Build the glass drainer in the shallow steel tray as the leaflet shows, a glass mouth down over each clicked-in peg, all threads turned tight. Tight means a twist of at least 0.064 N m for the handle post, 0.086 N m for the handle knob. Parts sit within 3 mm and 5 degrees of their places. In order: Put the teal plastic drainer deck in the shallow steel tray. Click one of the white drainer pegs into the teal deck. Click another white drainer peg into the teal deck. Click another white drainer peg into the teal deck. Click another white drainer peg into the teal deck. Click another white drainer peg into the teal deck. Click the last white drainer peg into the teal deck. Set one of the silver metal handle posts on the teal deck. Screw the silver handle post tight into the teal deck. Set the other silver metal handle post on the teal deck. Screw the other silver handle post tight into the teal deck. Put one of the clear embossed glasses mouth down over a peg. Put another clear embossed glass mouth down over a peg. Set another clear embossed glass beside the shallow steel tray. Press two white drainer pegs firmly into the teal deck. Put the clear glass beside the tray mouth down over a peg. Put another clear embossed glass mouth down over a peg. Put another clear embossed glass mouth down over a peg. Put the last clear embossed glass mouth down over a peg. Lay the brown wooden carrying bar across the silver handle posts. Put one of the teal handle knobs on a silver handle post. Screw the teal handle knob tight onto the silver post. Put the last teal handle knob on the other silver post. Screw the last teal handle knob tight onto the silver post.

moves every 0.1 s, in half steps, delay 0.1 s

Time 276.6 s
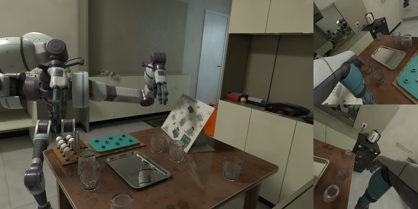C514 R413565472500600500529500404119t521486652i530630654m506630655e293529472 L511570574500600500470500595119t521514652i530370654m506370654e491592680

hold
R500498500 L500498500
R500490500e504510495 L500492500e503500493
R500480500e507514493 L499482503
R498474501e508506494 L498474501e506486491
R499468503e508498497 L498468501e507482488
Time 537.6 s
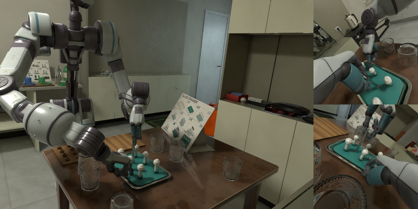C514 R472636460504600503579495561000t544596617i540637649m507550580e352552477 L484604501500600500489500599009t521463653i523421654m509446593e468603626

L501506497500502500500
Ri498492503 L501504497
Ri498494503
hold
Ri498494503
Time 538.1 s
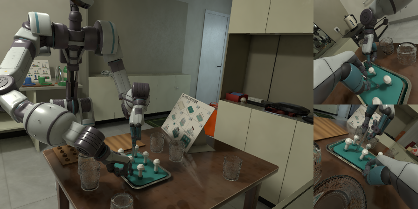C514 R472636460504600503579495561000t544596617i540636650m507550580e352552477 L484605501500600500490500600010t521463653i524421655m509446593e468603627

Lt500496500i500503500
Lt500495500i500504500
Lt500495500i500505500
Lt500496500i500505500
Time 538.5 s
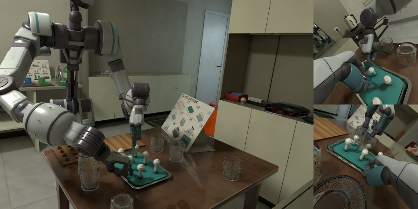C514 R472635460504600503579495561000t544596617i540636650m507550580e352552477 L484605501500600500490500600004t521460653i524424655m509446593e468603627

Lt500501500i501505500
Ri498495502 Lt500501500i501505500
Li501505500
Ri498495501 Li500505500
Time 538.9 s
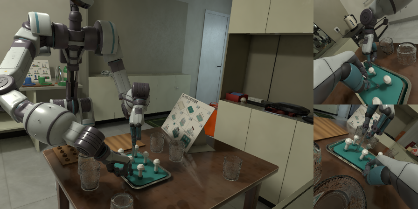C514 R472635460504600503579495561000t544596617i540636650m507550580e352552477 L484605501500600500490500600002t521460653i525429655m509446593e468603627

Lt501493498i501506498
Lt502481494i503516493m500500496
Ri498494502 Lt503470489i505526487
Lt503469488i505528486m500500496
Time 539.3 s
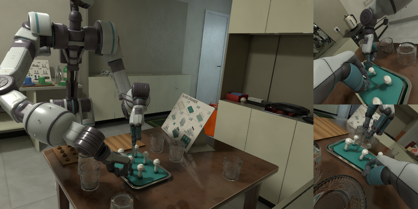C514 R472636460504600503579495561000t544596617i540636649m507550580e352552477 L484605501500600500490500600000t522458653i525432654m509446590e468603627

R500520500 Li505528486m500500496
Lm500500496
Ri497493503 Lm500500496
Lm500500496
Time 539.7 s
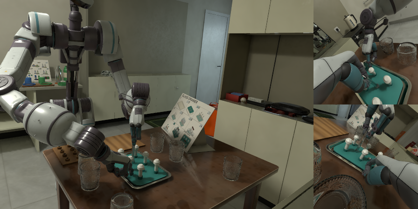C514 R472636460504600503579495561000t544596617i540637649m507550580e352552477 L484605501500600500490500600000t521457653i525432654m509445585e468603627

hold
L502502499500504500500m500500496
L501502497501508502500
R500522500493502509500 L503500497501510502500
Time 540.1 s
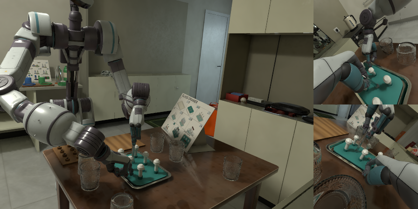C514 R472636460504600503579495561000t544596617i540636649m507550580e352552477 L483605501500600500493500600000t521457653i525432654m509445581e469602627

L504500499500510500500m500499498
L501500497500510500500
L501500497501510502500
L501500497501512502500
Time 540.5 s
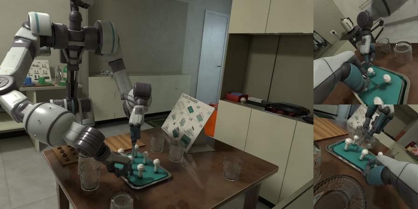C514 R472636460504600504579495561000t544596617i540637649m507550580e353552477 L484605501500600500500500600000t522457653i525431654m509444579e471602627

L501500497500512500500
L501500497500508500500
hold
Ri498492503
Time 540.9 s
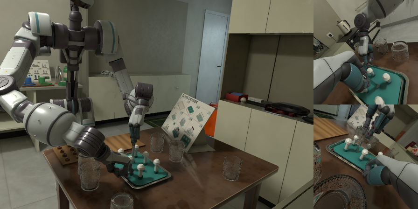C514 R472636460504600504579495561000t544596617i540636650m507550580e353552477 L484605501500600500506500600000t523458653i525431654m509444579e473601627

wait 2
Lt501485495i503515494
Lt499500500i500501500
Lt500501500i500499500
hold
Ri497492503 Lt500500499i500500499
Li500499500
Lt500504500i499495500m500500501
Lt500508500i499489500m500500502
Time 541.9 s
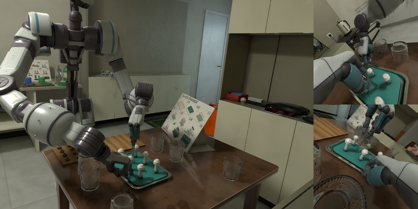C514 R472636460504600504579495561000t544596617i540636650m507550580e353552477 L483605501500600500506500600004t522461653i524428655m509444579e473601627

Lt499507500m500501509
Lt499503500i499494500m500501506
Lt499499500m500501509
Lm500500507
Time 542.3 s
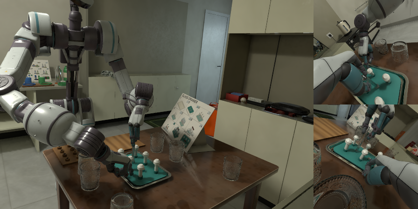C514 R472636460504600504579495561000t544596617i540636650m507550580e353552477 L483605501500600500506500600014t522467653i523419654m509446587e473601627

hold
L504500499
hold
L501500497
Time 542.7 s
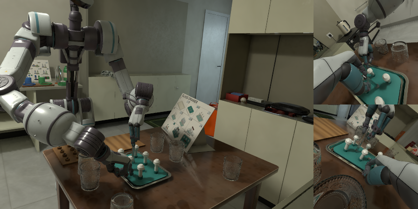C514 R472636460504600504579495561000t544596617i540636650m507550580e353552477 L484604501500600500506500600013t521466653i523419654m509446592e473601627

L501490497e497502492
L499468498e503498484
L490454497t500501500i500499500e505496479
L476454498
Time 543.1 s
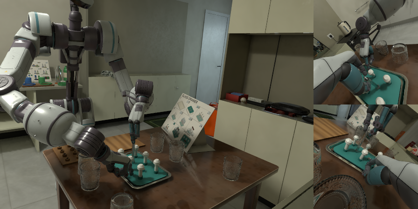C514 R472636460504600504579495561000t544596617i540636650m507550580e353552477 L483598501500600500506500600013t521466653i523418654m509446592e474600624

L452466502
L427480505
L409488507
L400490506
